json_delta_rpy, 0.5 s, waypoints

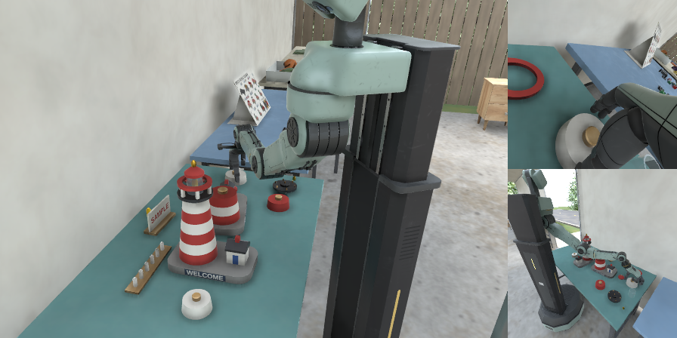R 53 -805 40, 0 0 -100, -14 -99 0, 109, tips 20 -8 149, 31 120 151, 9 120 150, -13 48 80. Base. Camera 475 758 810, -28 -86 -42, -95 30 1

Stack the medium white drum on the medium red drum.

{"arm": {"position": {"x": 0.2, "y": -0.5, "z": -13.0}, "rotation": {"roll": -0.2, "pitch": 0.0, "yaw": 0.0}, "grip": 0.83, "thumb": {"thumb_x": 0.1, "thumb_y": 6.6, "thumb_z": -0.7}, "index": {"index_x": -0.1, "index_y": -5.7, "index_z": -0.5}, "middle": {"middle_x": -0.1, "middle_y": -8.2, "middle_z": -0.7}, "ring": {"ring_x": 0.0, "ring_y": 0.0, "ring_z": 0.1}}}
